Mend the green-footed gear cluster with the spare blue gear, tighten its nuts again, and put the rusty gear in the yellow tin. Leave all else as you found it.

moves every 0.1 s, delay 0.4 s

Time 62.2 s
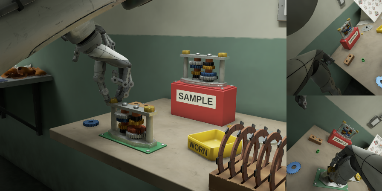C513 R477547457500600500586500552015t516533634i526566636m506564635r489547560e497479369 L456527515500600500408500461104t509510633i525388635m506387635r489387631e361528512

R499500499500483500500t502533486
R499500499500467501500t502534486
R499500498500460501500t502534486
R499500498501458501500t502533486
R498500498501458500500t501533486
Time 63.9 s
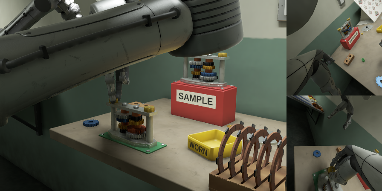C513 R477547457500600501507499600018t516533634i525568636m506566636r489547560e514495354 L456527515500600500408500461104t509510633i525388635m506387635r489387631e361528512

Rt499494500i500507500m500508500r500498503
Rt499492500i500511499m500513500r500497507
Ri500508499m501511499r500497507
Ri500503500m501505500r500499506
Rm501500500r500499504
Rr500500503
Ri501500500m500499500r500500502
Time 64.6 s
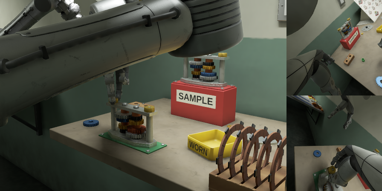C513 R477547457500600501507499600036t514525634i525577635m506577635r489544565e514496354 L456527515500600500408500461104t509510633i525388635m506387635r489387631e361528512

hold
Rr500500501
hold
R497499498
R489499493
R481499487
R482498483
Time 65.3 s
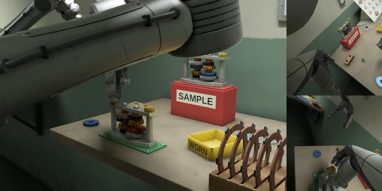C513 R477547457500600501507499600039t514523634i526578635m507578635r489544571e514496354 L456527515500600500408500461104t509510633i525388635m506387635r489387631e361528512

R488498480499500500500
R498499478m500495499
R507499479m499493499
R516499486m499493499
R522500494
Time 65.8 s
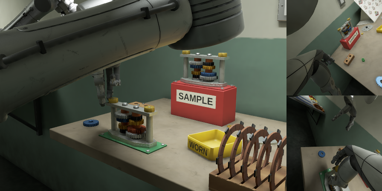C513 R469547451500600501507499600042t514523634i526578635m507583636r489544571e514492352 L456527515500600500408500461104t509510633i525388635m506387635r489387631e361528512

R523500501m499499500
R521499505m500501500
R515499511m500502500
R509500517m500503500
R498500518i500508501
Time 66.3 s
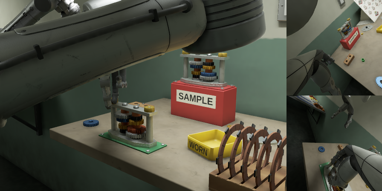C513 R478547446500600500507500600037t514523634i526576635m507575635r489544571e518494344 L456527515500600500408500461104t509510633i525388635m506387635r489387631e361528512

R486499516i501511502
R477499510i502511502
R472499503i502506501
R476499496i501500500
R480499490i500497499
